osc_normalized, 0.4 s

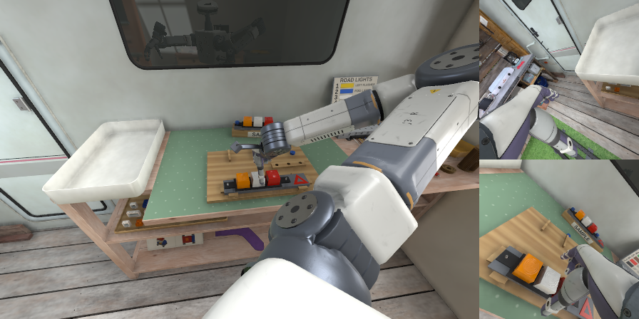R 297 -540 100, -2 -1 -100, 62 -78 0, 70, tips 15 -12 123, 15 102 125, 6 44 78, -10 40 66, -22 39 59. L 625 2 258, 0 0 -100, -100 0 0, 96, tips 15 12 123, 21 -106 124, 4 -106 125, -13 -107 122, -28 -104 102. Base. Head -59 39. Camera 94 -73 552, 40 -67 -63, -86 -52 0

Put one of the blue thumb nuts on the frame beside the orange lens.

[0.003, -0.005, 0.006, 0.000, 0.000, 0.000, -0.26, -0.001, 0.058, 0.012, -0.002, -0.056, 0.011, 0.001, 0.001, -0.014, 0.000, 0.000, 0.000, 0.000, 0.000, 0.000, 0.000, 0.000, 0.000, 0.000, 0.000, 0.000, -1.00, 0.000, 0.000, 0.000, 0.000, 0.000, 0.000, 0.000, 0.000, 0.000, 0.000, 0.000, 0.000, 0.000, 0.000, 0.000, 0.000, 0.000, 0.000, 0.000, 0.000]
